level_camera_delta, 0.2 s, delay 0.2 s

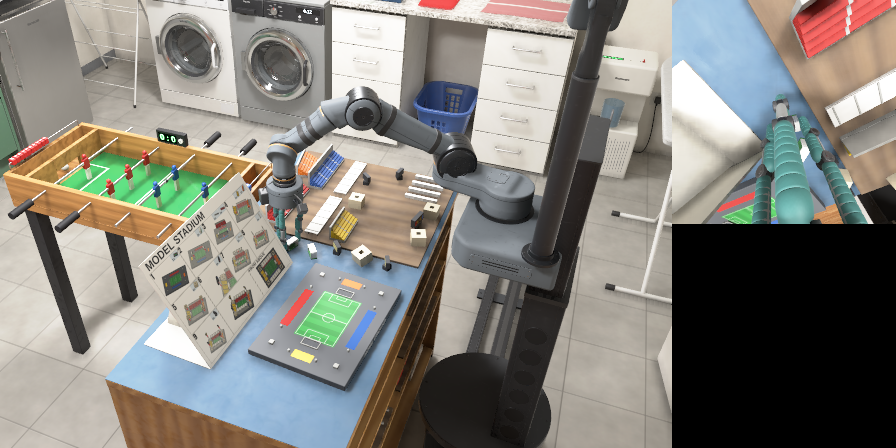R -134 1150 1469, 0 100 0, 21 0 98, 47. Base. Camera 1173, 0 60 80, 100 -1 0

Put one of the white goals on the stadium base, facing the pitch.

R521459465500481499490 B500500500
